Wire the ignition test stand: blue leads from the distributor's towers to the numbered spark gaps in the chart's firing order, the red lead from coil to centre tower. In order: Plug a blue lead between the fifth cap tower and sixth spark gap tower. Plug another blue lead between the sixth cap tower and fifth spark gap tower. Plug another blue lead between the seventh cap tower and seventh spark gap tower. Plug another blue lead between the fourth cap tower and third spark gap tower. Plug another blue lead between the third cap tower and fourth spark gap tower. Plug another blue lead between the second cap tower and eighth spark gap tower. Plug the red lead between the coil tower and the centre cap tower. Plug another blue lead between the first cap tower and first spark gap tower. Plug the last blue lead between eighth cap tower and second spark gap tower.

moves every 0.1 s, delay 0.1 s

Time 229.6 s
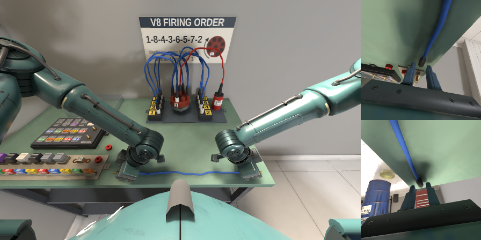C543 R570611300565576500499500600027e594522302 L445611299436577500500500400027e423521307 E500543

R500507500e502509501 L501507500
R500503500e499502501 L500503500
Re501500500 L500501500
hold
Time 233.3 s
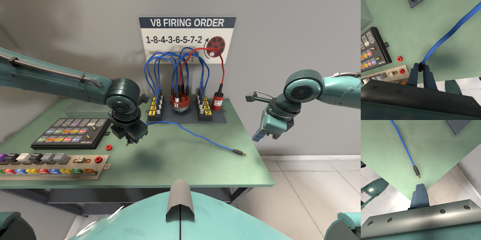C543 R570589320496600507552496586000e628526266 L456588318474595519578532447014e402509292 E500543

hold
hold
R500500500500500500527
R499502500499500498500
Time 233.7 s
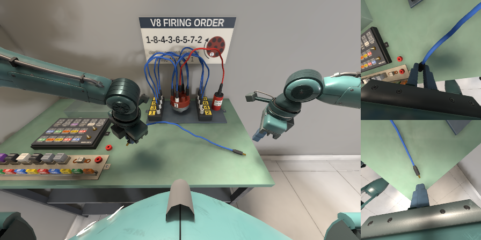C543 R570588320496600507552496586000e628526266 L456588318474595519578532447014e402509292 E500543

R498504501497499495500
R497506501496498492500
R496507501495498490500
R495509502493497488500
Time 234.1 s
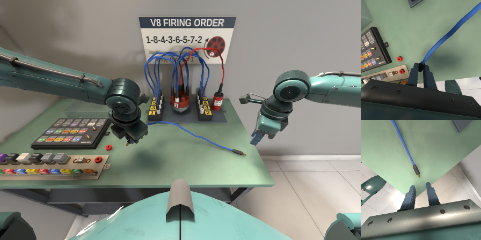C543 R569590320504600503550496587027e625524271 L456588318474595519578532447014e402509292 E500543

R494511502492497486500
R494511502492497486500
R495511501493497486500
R495511501493497486500
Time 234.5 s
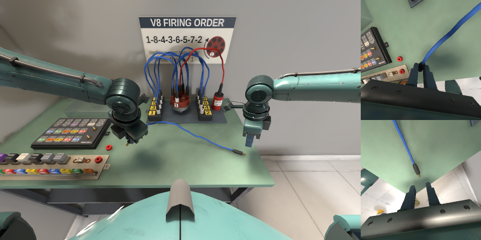C543 R566595321524597492545496589027e615520285 L456588318474595519578532447014e402509292 E500543

R495511501492497486500e467498528
R496511501492497486500e466499526
R496511501492497486500
R497510501493497487500
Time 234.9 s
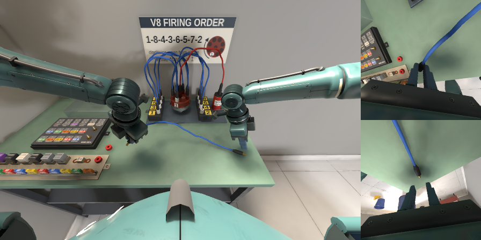C543 R564600321545588483540498592027e601520297 L456588318474595519578532447014e402509292 E500543

R498509501495497490500
R499507501496498493500
R500505500497499494500
R500503500498499496500
